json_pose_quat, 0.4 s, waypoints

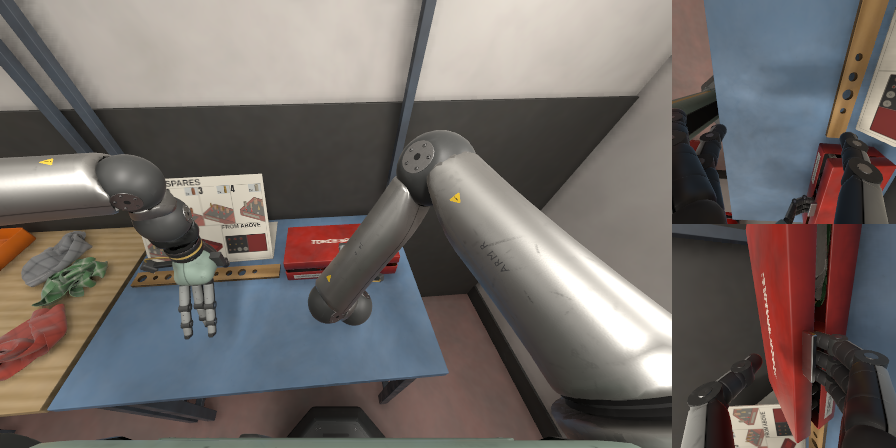R 547 -18 107, 87 7 -49, -49 -4 -87, 55, tips 0 -35 145, 23 38 146, 0 38 146, -23 38 146. L 401 285 184, 0 1 -100, 100 9 1, 126, tips 0 76 145, 23 -102 129, 0 -74 146, -23 -102 129. Base. Head 0 45. Camera 137 2 670, 70 0 -71, 0 -100 0
{"right": {"position": [0.547, -0.018, 0.107], "rotation": [0.371, -0.637, 0.583, -0.342], "gripper": 0.055, "thumb": [0.000, -0.035, 0.145], "index": [0.023, 0.038, 0.146], "middle": [0.000, 0.038, 0.146], "ring": [-0.023, 0.038, 0.146]}, "left": {"position": [0.401, 0.285, 0.184], "rotation": [0.002, -0.676, -0.737, -0.005], "gripper": 0.126, "thumb": [0.000, 0.076, 0.145], "index": [0.023, -0.102, 0.129], "middle": [0.000, -0.074, 0.146], "ring": [-0.023, -0.102, 0.129]}, "base": [0.000, 0.000, 0.000], "head": [0.000, 0.785]}

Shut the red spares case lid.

{"right": {"position": [0.547, -0.018, 0.100], "rotation": [0.364, -0.641, 0.587, -0.335], "gripper": 0.048, "index": [0.023, 0.031, 0.146], "middle": [0.000, 0.031, 0.146], "ring": [-0.023, 0.031, 0.146]}, "left": {"position": [0.401, 0.285, 0.183], "ring": [-0.023, -0.103, 0.129]}}
